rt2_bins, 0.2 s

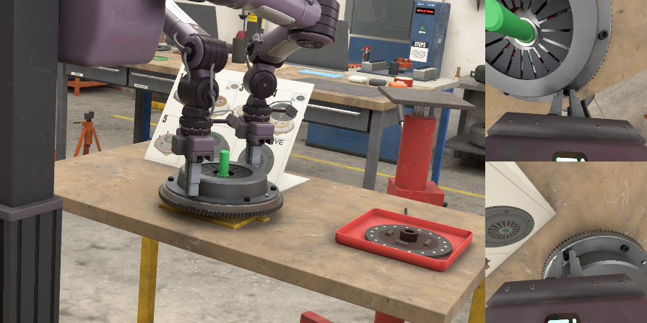R 530 -100 872, 0 0 -100, -56 -83 0, 12. L 290 -100 871, 0 0 -100, -56 -83 0, 12. Base. Camera -868 -918 1296, 83 50 -24, 53 -84 9

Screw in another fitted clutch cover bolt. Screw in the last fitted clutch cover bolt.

0 128 128 128 128 127 112 193 128 128 128 128 128 112 193 128 128 128
